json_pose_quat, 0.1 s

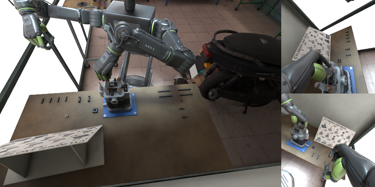R 407 -270 1094, -9 24 -97, 94 35 0, 15, tips 17 26 107, 17 68 108, 7 43 74, -10 40 66, -21 39 59. L 469 10 1028, 0 1 -100, -76 65 1, 2, tips 13 -34 124, 17 -57 126, 7 -45 70, -10 -42 62, -22 -40 56. Base. Camera 822 246 1498, -54 -10 -83, -24 97 3
{"right": {"position": [0.407, -0.270, 1.094], "rotation": [0.105, -0.564, -0.816, -0.074], "gripper": 0.015, "thumb": [0.017, 0.026, 0.107], "index": [0.017, 0.068, 0.108], "middle": [0.007, 0.043, 0.074], "ring": [-0.010, 0.040, 0.066], "little": [-0.021, 0.039, 0.059]}, "left": {"position": [0.469, 0.010, 1.028], "rotation": [0.002, -0.421, 0.907, 0.005], "gripper": 0.002, "thumb": [0.013, -0.034, 0.124], "index": [0.017, -0.057, 0.126], "middle": [0.007, -0.045, 0.070], "ring": [-0.010, -0.042, 0.062], "little": [-0.022, -0.040, 0.056]}, "base": [0.000, 0.000, 0.000]}

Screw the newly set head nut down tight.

{"right": {"gripper": 0.016, "thumb": [0.017, 0.025, 0.107], "ring": [-0.010, 0.041, 0.065], "little": [-0.022, 0.039, 0.060]}, "left": {"position": [0.469, 0.011, 1.027], "gripper": 0.000, "thumb": [0.013, -0.051, 0.120], "index": [0.020, -0.041, 0.120], "middle": [0.007, -0.045, 0.069], "ring": [-0.010, -0.042, 0.063], "little": [-0.021, -0.040, 0.056]}}
